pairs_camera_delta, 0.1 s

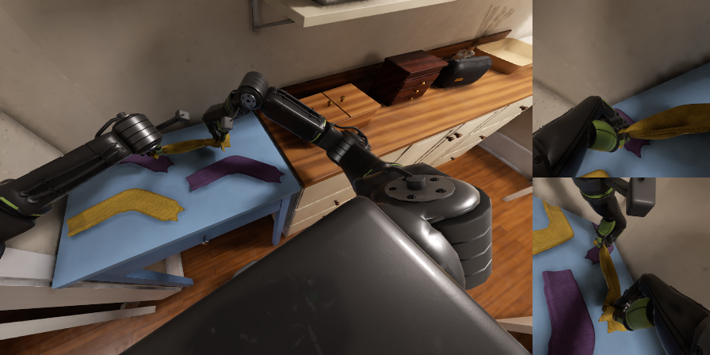R -158 -132 589, -12 50 86, -93 -35 8, 0, tips 14 36 125, 21 49 125, 4 50 126, -12 47 122, -27 49 110. L -341 -88 558, -15 41 90, 67 71 -22, 0, tips 14 -36 126, 23 -51 126, 4 -50 127, -12 -47 122, -28 -49 109. Base. Camera 641, 0 -54 -84

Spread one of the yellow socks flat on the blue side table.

R: position x=-4 y=+6 z=-4 rotation rx=+0.0 ry=-0.4 rz=+0.3 thumb thumb_x=+2 thumb_y=+21 thumb_z=-8 index index_x=-1 index_y=-12 index_z=-5 middle middle_x=+0 middle_y=-6 middle_z=-3 ring ring_x=+0 ring_y=+0 ring_z=+0 little little_x=+0 little_y=+0 little_z=+0 | L: position x=-3 y=+7 z=-3 rotation rx=+0.3 ry=+0.0 rz=+0.4 thumb thumb_x=+2 thumb_y=-23 thumb_z=-9 index index_x=-3 index_y=+12 index_z=-5 middle middle_x=+0 middle_y=+8 middle_z=-4 ring ring_x=+0 ring_y=+0 ring_z=+0 little little_x=+0 little_y=+0 little_z=+0
